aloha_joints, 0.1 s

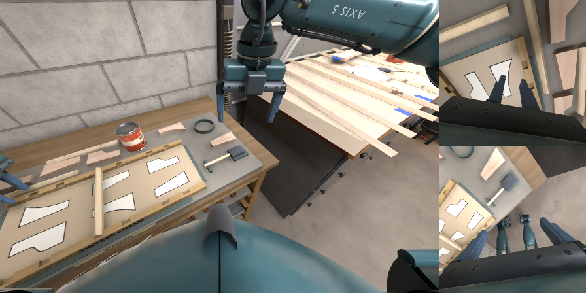R joints 111 26 -87 99 -70 99 -104, 411 -64 277, 0 0 -100, 0 -100 0, 110. L joints 74 103 -82 99 -87 82 84, 300 572 98, 1 -1 -100, 100 -4 1, 31. Torso joints 354. Base. Head 0 46. Camera 110 0 483, 69 0 -72, 0 -100 0
[1.299, 1.795, -1.431, 1.735, -1.526, 1.433, 1.472, 0.28, 1.931, 0.449, -1.515, 1.730, -1.213, 1.721, -1.822, 1.00, 0.354, 0.000, 0.000, 0.000, 0.000, 0.803]

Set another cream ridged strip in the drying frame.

[1.338, 1.723, -1.451, 1.480, -1.530, 1.467, 1.568, 0.28, 1.929, 0.449, -1.516, 1.731, -1.215, 1.719, -1.822, 1.00, 0.356, 0.000, 0.000, 0.000, 0.001, 0.801]
